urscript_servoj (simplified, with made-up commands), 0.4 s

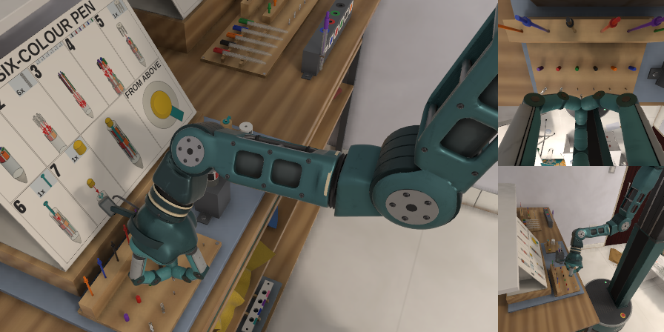R joints -6 7 80 36 -67 114, 445 100 73, 1 0 -100, -44 -90 0, 0, tips 0 -8 136, 8 4 136, -7 4 136. Torso joints 834. Base. Camera 146 419 760, 32 -61 -73, -89 -46 0
servoj([-0.1105, 0.1181, 1.3969, 0.6270, -1.1670, 1.9896])
rq_move(255)
set_thumb([0.000, -0.008, 0.136])
set_index([0.008, 0.004, 0.136])
set_middle([-0.007, 0.004, 0.136])
set_torso([0.834])
set_base([0.000, 0.000, 0.0000])

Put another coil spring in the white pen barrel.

servoj([0.0940, 0.2055, 1.4240, 0.6566, -1.3819, 1.8903])
rq_move(254)
set_thumb([0.000, -0.004, 0.134])
set_index([0.003, 0.001, 0.132])
set_middle([-0.002, 0.001, 0.132])
set_base([0.000, 0.000, 0.0003])
